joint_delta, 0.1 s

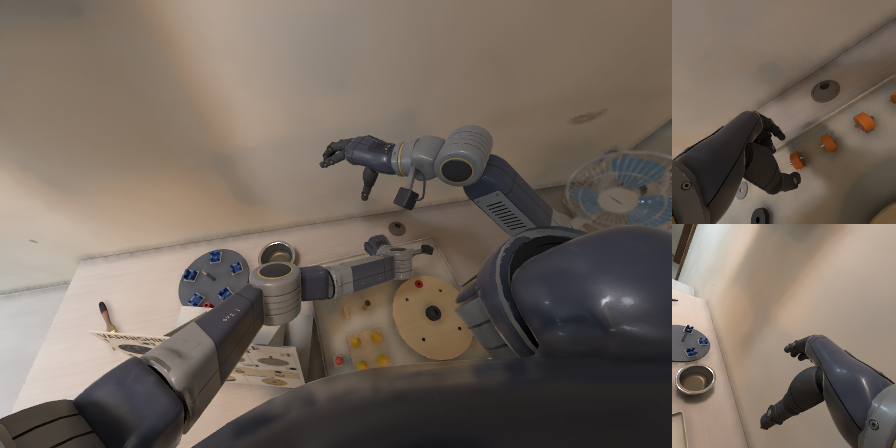R joints 79 63 -75 128 73 -56 3, 431 -150 421, 32 27 -91, 70 58 42, 96, tips 15 -12 123, 21 106 124, 4 106 125, -13 107 122, -28 104 102. L joints -49 52 -71 34 12 -64 99, 373 -273 62, -1 -7 -100, -100 6 0, 37, tips 15 -11 124, 15 -83 126, 6 -44 74, -10 -40 66, -21 -39 60. Torso joints 689. Base. Head -17 57. Camera 99 -24 787, 52 -16 -84, -30 -95 0

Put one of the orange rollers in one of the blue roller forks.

Rt500500500r500500500 L559466488572459532544501t500500500i500500500m500500500r500500500l500500500
